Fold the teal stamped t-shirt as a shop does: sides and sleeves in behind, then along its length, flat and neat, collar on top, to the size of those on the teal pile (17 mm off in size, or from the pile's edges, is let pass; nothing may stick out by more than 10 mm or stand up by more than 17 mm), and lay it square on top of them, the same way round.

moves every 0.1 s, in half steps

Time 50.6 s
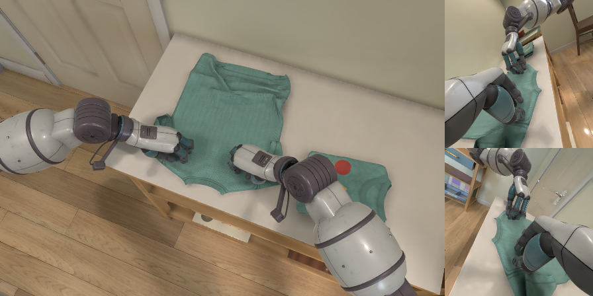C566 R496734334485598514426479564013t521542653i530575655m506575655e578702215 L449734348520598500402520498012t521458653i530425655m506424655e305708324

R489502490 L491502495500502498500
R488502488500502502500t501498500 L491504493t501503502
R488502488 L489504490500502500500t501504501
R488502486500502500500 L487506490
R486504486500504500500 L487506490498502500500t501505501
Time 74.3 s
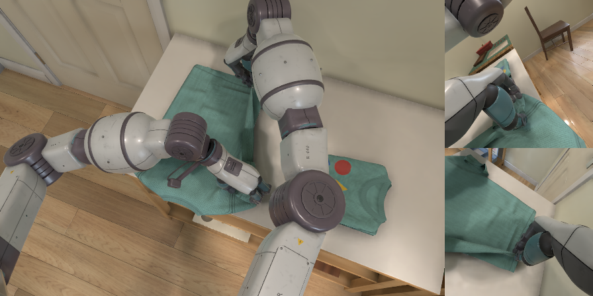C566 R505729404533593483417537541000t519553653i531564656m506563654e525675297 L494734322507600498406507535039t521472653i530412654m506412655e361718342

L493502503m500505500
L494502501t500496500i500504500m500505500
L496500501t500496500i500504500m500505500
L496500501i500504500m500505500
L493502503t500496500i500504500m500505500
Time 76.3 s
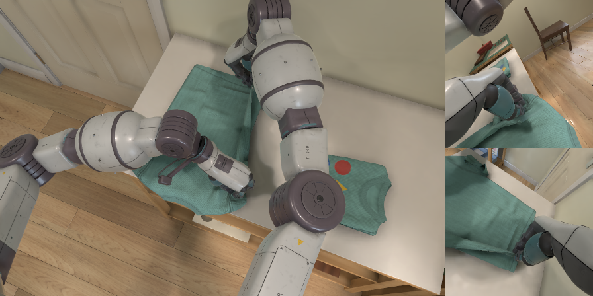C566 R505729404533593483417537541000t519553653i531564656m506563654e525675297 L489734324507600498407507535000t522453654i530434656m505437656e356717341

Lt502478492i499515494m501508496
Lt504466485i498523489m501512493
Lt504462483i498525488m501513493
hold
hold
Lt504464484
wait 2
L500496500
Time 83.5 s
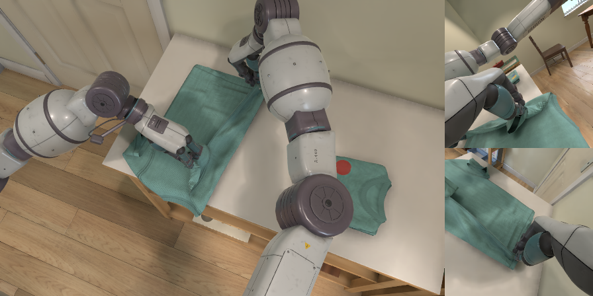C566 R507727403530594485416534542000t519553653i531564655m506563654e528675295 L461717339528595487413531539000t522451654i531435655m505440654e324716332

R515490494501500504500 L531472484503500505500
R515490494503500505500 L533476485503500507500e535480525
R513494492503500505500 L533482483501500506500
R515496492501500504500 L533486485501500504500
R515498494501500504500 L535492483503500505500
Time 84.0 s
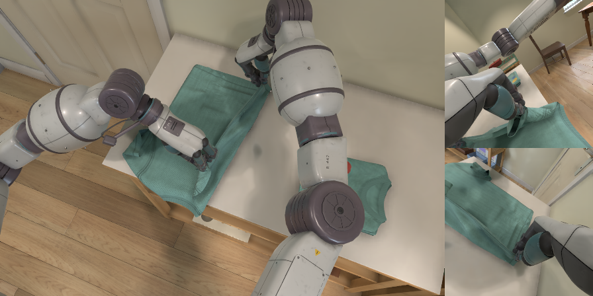C566 R511725401526596487414530542000t519553653i531564655m506563654e532676292 L470712335523597489412525540000t522451654i531435655m505440654e334713338

R513498494503500505500 L537498481503500505500
R515500492503500505500 L541500480501500504500
R517502492501500504500 L544502478501500504500
R517502492501500504500 L546504477503500505500
R515502494503500505500 L548504477503500505500
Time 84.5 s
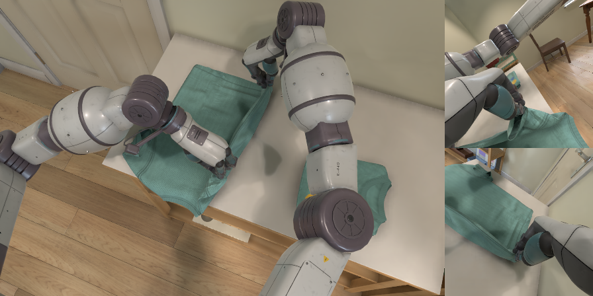C566 R515725399522597489413525543000t519553653i531564655m506563654e537678289 L481713330518598492411520541000t522451654i531435655m505440654e347712342

R515502494503500505500 L548504477503500505500
R515502492501500504500 L546504477503500505500
R515502492501500504500 L542506478501500504500
R513502494501500504500 L537504481501498504500
R511500496503500505500 L531504484503500505500
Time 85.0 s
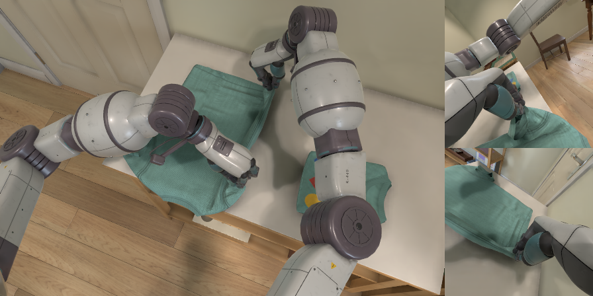C566 R519725398519598491412521543000t519553653i531564655m506563654e540680286 L493714324513599494410514541000t522451654i531435655m505440654e361712344

R509500495503500505500 L524502487503500505500
R507502497501502504500 L517502492
L509502495502500502500
R498500502 L496500501
R493498503 L487498506500500498500
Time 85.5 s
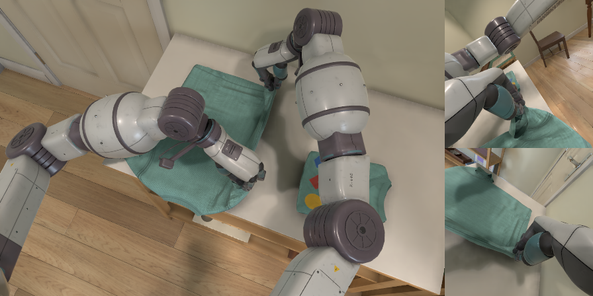C566 R520726398516598492412518544000t519553653i531564655m506563654e542681284 L495714323510599495410511541000t522451654i531435655m505440654e366710345

R491498503498500498500 L478500511499500496500e472500498
R489498504499500496500 L474502514e466500499
R487498506499500496500e493488507 L469500516498500498500e464500497
R487500506 L467500515496500497500
R489498506498500498500 L467500515
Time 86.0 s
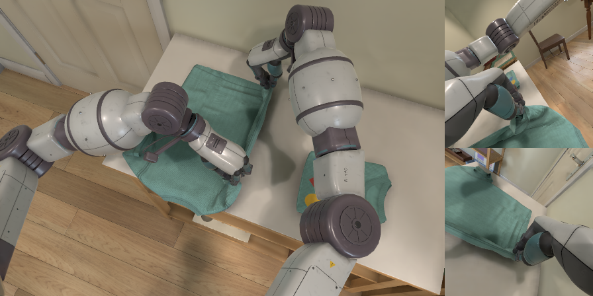C566 R517725399519598491413521544000t519553653i531564655m506563654e540679286 L487714327513599493410515541000t522451654i531435655m505440654e357711344

R489500504 L469502516498500498500
R487500506499500496500 L471502516499500496500
R487502504499500496500 L472502514499500496500
R487500504497500495500 L472504514497500495500
R489500504497500495500 L472506514497500495500
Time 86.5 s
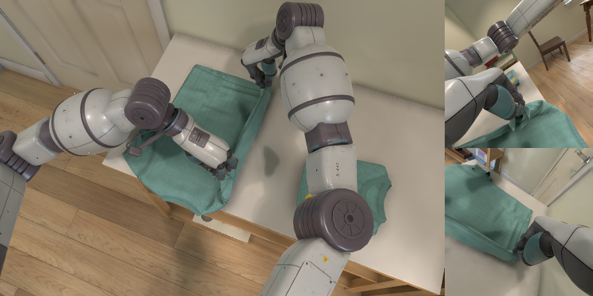C566 R514725400523597488413525543000t519553653i531564655m506563654e537678289 L480715331517598492411519540000t522451654i531435655m505440654e347713342

R489502506499500496500 L472506514499500496500
R489506506499500496500 L470508514499500496500
R489504506499500496500 L472510514497500495500
R489504504497500495500 L472510514497500495500
R489504504497500495500 L476510515497500493500
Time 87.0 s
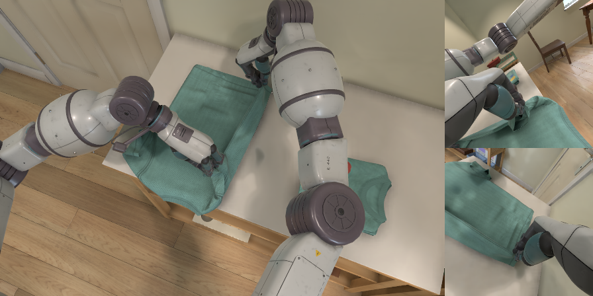C566 R511726401526595486415530543000t519553653i531564655m506563654e533677291 L472717334522597490412525540000t522451654i531435655m505440654e338715338

R489506504499500496500 L476512513497500493500
R491506505499500496500 L478512511
R491506505499500496500 L480514511499500496500e472502488
R491506505499500496500 L480516511499500496500
R491506505499500496500 L480516509497500495500
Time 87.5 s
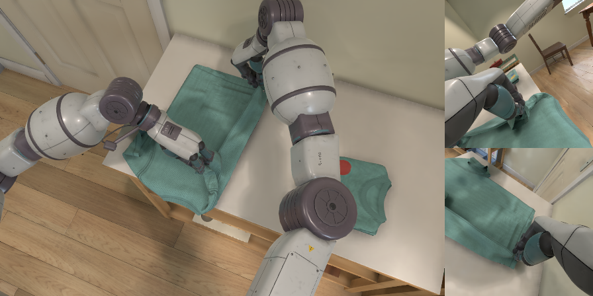C566 R508728403530594485416534542000t519553653i531564655m506563654e530677294 L466721337527596488413529539000t522451654i531435655m505440654e330717334

R491506503498500498500 L483518508497500495500
R493508503498500498500 L485518508499500496500
R495508503499500496500 L487516506499500496500
R495506503 L489514504
R496504501498500498500 L491512505498500498500
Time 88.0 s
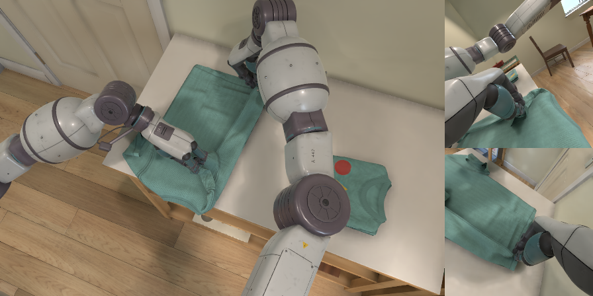C566 R507730403533593484417536542000t519553653i531564655m506563654e527676295 L463725338530594486414533539000t522451654i531435655m505440654e324719330

R496504501 L495510503
L497508504
R498502500 L498504502
L498502500
R500500500
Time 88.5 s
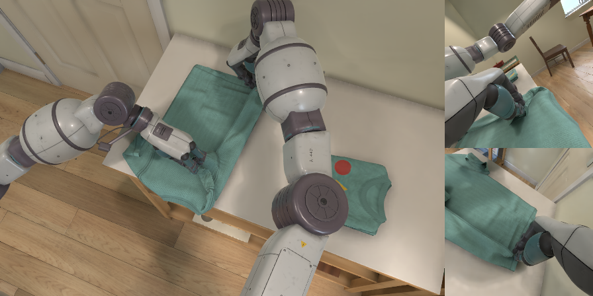C566 R506730403533593483417537541000t519553653i531564655m506563654e526677296 L462727339531594486414534539000t522451654i531435655m505440654e323720329

hold
hold
R500500500498500498500 L498502502500500498500
R498502502 L496502501
R496504501499500496500 L492504501498502498500
R496504501499500494500 L490508500499502496500
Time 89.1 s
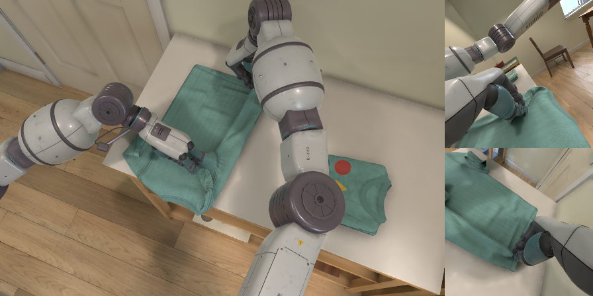C566 R506731404535592482418539541000t519553653i531564655m506563654e525676296 L461727339532593485415536539000t522451654i531435655m505440654e322721328

R495504503497500493500 L488510502499502496500
R493504503497500493500 L486508502499502496500
R493506503497500493500 L486508502499502496500
R493506503497500495500 L488510502498502498500
R495504503497500495500 L488510502498502498500
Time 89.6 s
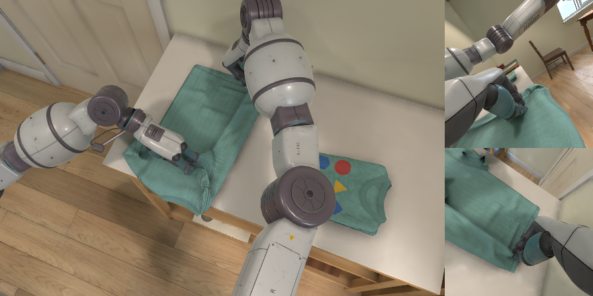C566 R505732404540589480420545540000t519553653i531564656m506563654e520675299 L457730339535592483417539540000t522451654i531435655m505440654e319722325

R496504501499500494500 L488508502498502498500
R496504501499500496500 L490506502498502498500
R498502502498500498500 L494504501498502498500
hold
R500502500
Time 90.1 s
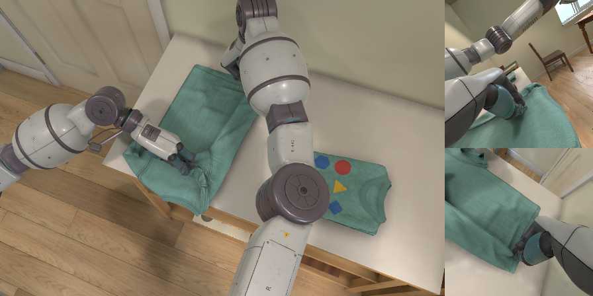C566 R504732405542588479421547539000t519553653i531564656m506563654e518675300 L455731340537591482418541541000t522451654i531435655m505440654e317723323

hold
hold
hold
R498498500t506534484 Lt504465484i498525489m502510494
Rt505523490i498483493m500496497 L498498500t502475489i498516492m501503496
R498496502t503502497i499500498m499507499 Lt501495496i499497499m500491499
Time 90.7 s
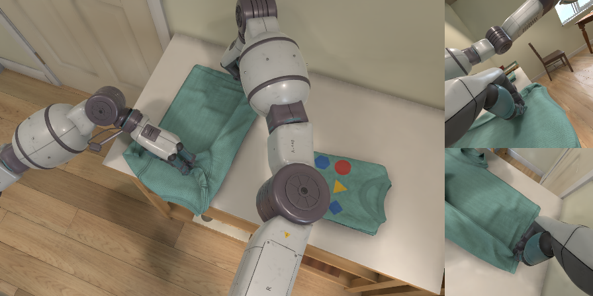C566 R504732405542588479421547539000t518553653i530565656m506564654e518675300 L455731340537591482418541541000t521451653i530434656m506439654e317723323

R496496501t503487500i500512499m499514500 L498498502t500509499i500487500m499482501
R496496501t504484500i500516500m500515501 L498498502t500513500i500485500m500484500
R496498501t505482501i500514499m500512501 L498498502t500515502i500489499m500488501
R498496502t501492501i500506500m500504501 L498498500t500507501i500497499m500496500
Rt500498500i500500499 L498498500502498500500t500501501
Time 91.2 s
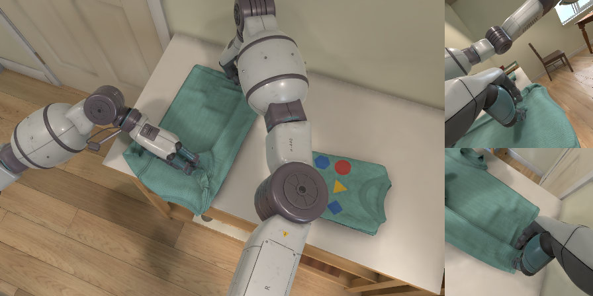C566 R503731405542588479421547539024t522536653i530580654m506580655e517674300 L455730340537591482418541541023t521464653i530420654m505421654e316723323

R498498500t499502500i500498500m500498500 Lt500499500m500501500
R498500500
hold
hold
hold
R500496500502500502500 L500496500500500502500
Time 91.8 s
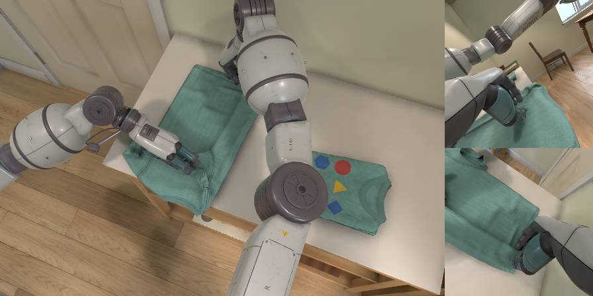C566 R503731405542588479421547539020t521538653i530579654m506578655e517674300 L455730340537591483418541540020t521463653i530421654m505422654e316722323

R498490500505502505500 L500492502501500504500
R498482500507506509500 L499486504503500507500
R498478500508506513500e533494485 L501482504505498509500
R498474500508506515500e535498483 L499478504504498511500e507472521
R498474498510508516500 L499478504504498511500
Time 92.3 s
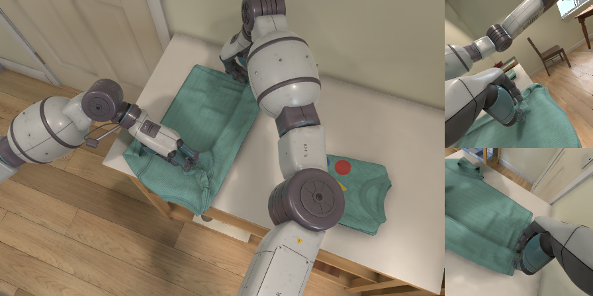C566 R501726405532593483419536546020t521538653i530579654m506578655e524674297 L454726341530594486415533541020t521463653i530421654m505422654e317718327

R496474499510508516500 L499478504504498511500
R498474500508508515500 L499478504504500511500
R498474502508508515500 L499480504504500511500
R498476500510508516500 L501482504504498511500
R498482500506506511500 L502484502503498509500
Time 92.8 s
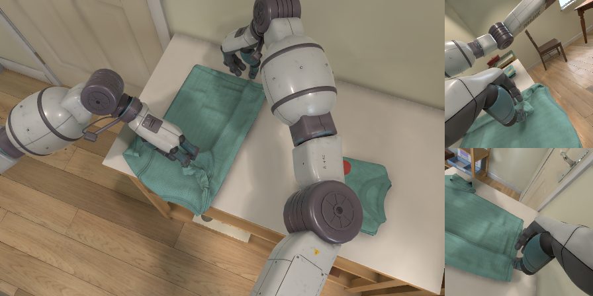C566 R500719405517598490419520555020t521538653i530579654m506578655e532677292 L454720343520597490411523540020t521463653i530421654m505422654e320713332

R500488500505504509500 L502488502503500505500
L500496500502500502500
hold
hold
hold
R501498496 L493498503
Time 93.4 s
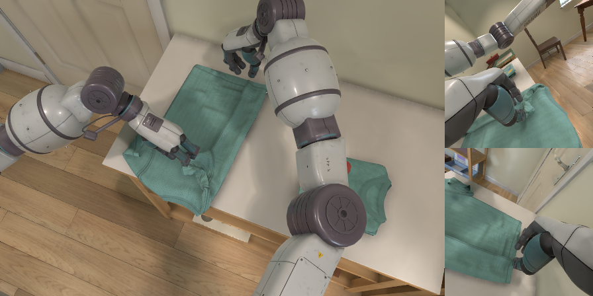C566 R500718405514599491419517556020t521538653i530579654m506578655e534677291 L454719343519598491411521540020t521463653i530421654m505422654e321711333

R501496492 L487494508
R502492486502500502500 L478490513500500502500
R501490480503500505500 L469488518501498504500
R504486474503500507500 L462484523503498505500
R502484470503500507500 L457480528503498505500
